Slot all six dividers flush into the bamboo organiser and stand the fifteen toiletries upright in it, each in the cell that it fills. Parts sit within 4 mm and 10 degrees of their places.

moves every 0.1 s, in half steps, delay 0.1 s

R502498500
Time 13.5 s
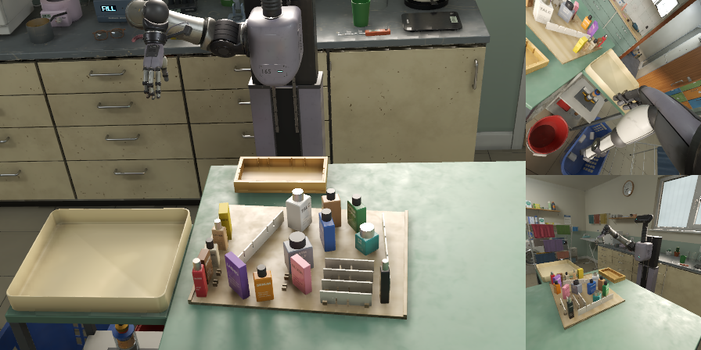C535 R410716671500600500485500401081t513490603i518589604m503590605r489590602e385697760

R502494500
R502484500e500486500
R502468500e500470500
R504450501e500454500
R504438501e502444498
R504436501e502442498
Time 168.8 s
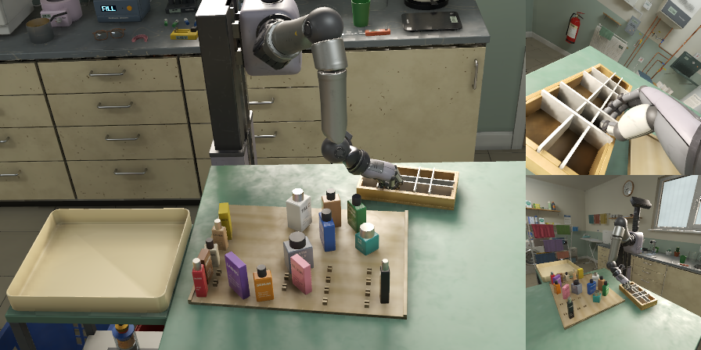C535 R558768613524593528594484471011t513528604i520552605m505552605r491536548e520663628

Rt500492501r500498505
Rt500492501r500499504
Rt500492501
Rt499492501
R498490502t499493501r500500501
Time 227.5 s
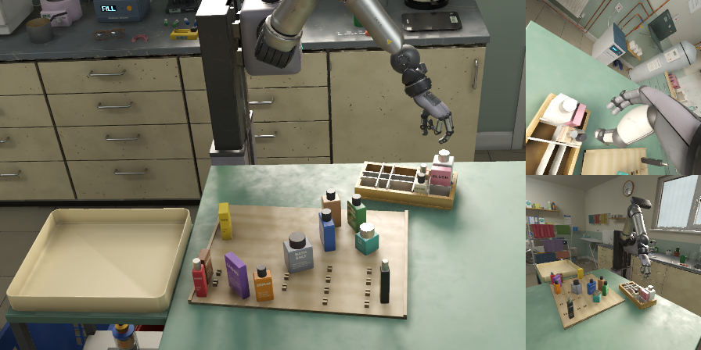C535 R581732609491600499571506430035t512515605i520563605m505563606r492534555e522639659

R290496373484588522500
R297476392481584519500e513500518
R324468423482572513500
R374470451484552510500
R429480476491530505500
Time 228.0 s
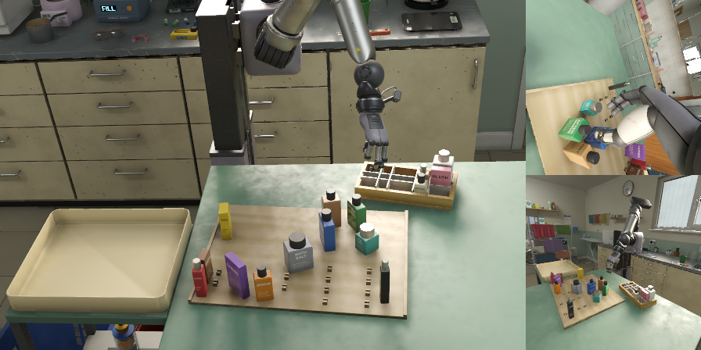C535 R541730585477597498520503402035t512515605i520563605m505563606r492534555e524639662

R471488491
R492496499498504502500
hold
hold
hold
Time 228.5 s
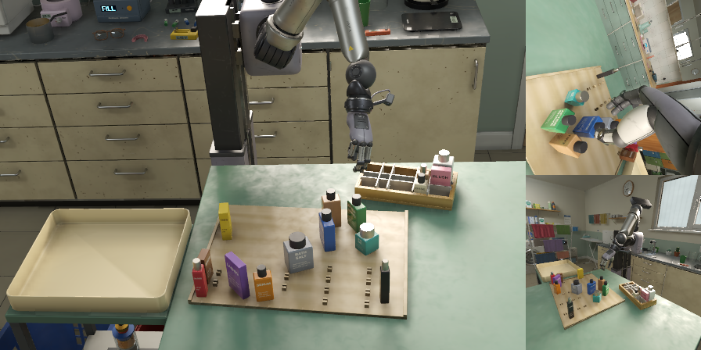C535 R534729583475597497511500401035t512515605i520563605m505563606r492534555e525639663

R500514502t500502500m500499499
R500532502t501508499i500497500m500496499
R500558502t500502500m500498500
R500572502t500507499i500496500m500496500
R500570502t500498500i500499500m500501500
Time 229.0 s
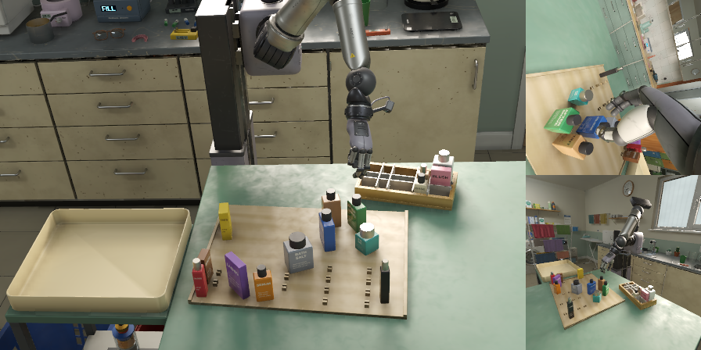C535 R534735583475597497511500401028t513520604i520560605m505560605r492534555e529642662

R499554504t500498500i500501500m500501500
R499532504
hold
hold
hold
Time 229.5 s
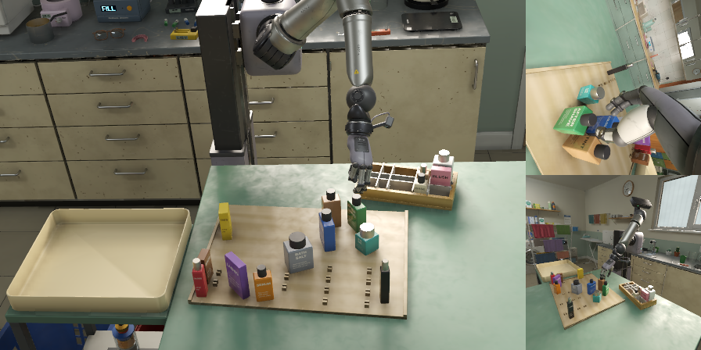C535 R534744583475597497511500401030t513518604i520561605m505561605r492534555e536649660

hold
R500520502
R500540502
R500556502
R500554500
R500538502
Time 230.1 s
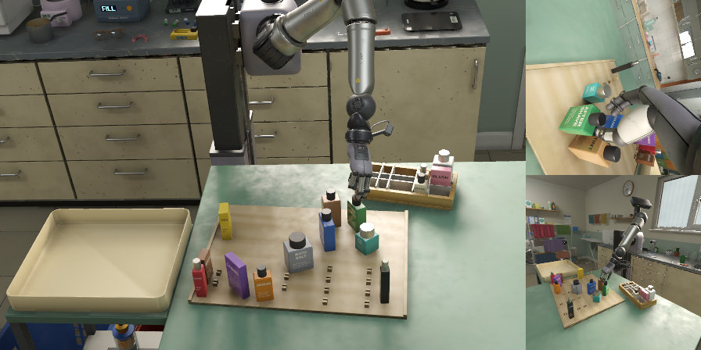C535 R534751583475597497511500401030t513518604i520561605m505561605r492534555e540653659

hold
hold
hold
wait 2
Rt500504500i500495500m500495500
hold
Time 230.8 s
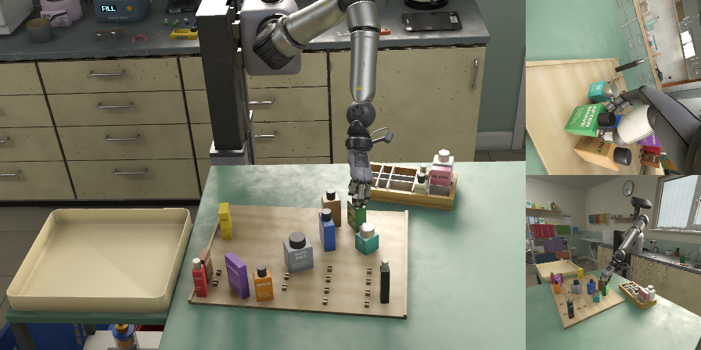C535 R534755583475597497511500401030t513518604i520561605m505561605r492534555e543657658

Rt500504500i500495500m500495500
Rt500504500i500495500m500495500
Ri500495500m500495500
Rt500503500i500495500m500495500
Rt500502499i500499499m500499499
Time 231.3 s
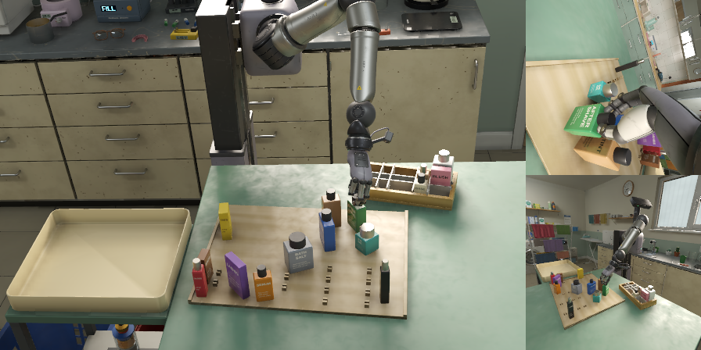C535 R534755583475597497511500401018t513523604i520553606m505553606r492534555e543657658

Rt500504499r500500498
hold
Rt500505499i499497500m500497499r500500498
Rr500500498
hold
hold
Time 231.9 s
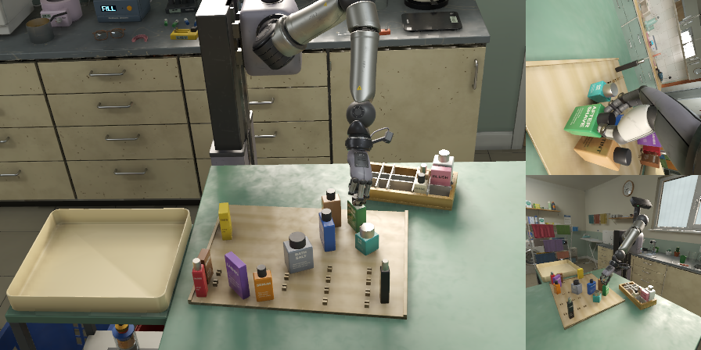C535 R534755583475597497511500401017t513524604i520553606m505553605r492534553e543657658

hold
R500488502
R500468502
R500442502
R500420502
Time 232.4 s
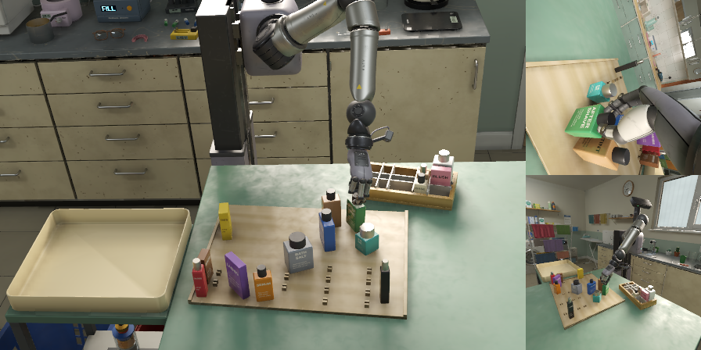C535 R534753583475597497511500401017t513523604i520553606m505553605r492534552e542656658

R499408504
R499404504
R511408508500496500500
R528414513500488500500e438448522
R553434523500476500500
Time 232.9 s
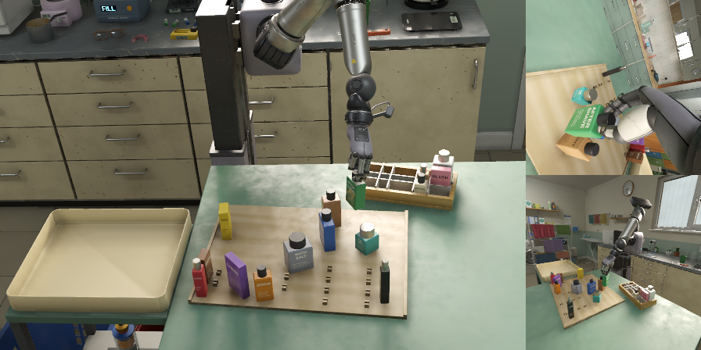C535 R535735583476597497512500401017t513523604i520553606m505553605r492534552e530643662

R578458533500464500500
R604480543500454500500
R625492553500446500500
R638498559500440500500
R640498559500438500500
